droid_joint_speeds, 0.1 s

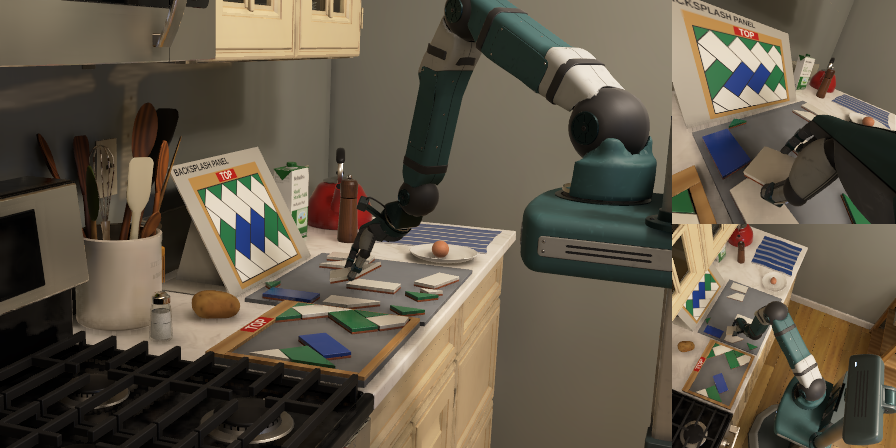R joints 31 54 112 -33 39, 567 -271 78, 42 19 -89, 47 -88 4, 32, tips 15 14 125, 15 77 125, 7 45 63. Torso joints 852. Base. Camera -96 1406 540, 38 -90 -20, -92 -39 3

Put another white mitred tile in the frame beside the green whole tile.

[-0.24, -0.24, 0.71, -0.31, -0.38, 0.83, 0.000, 0.000, 0.000, 0.000, 0.000, 0.000, 0.000, 0.000, 0.000, 0.000, 0.000, 0.000, 0.00]
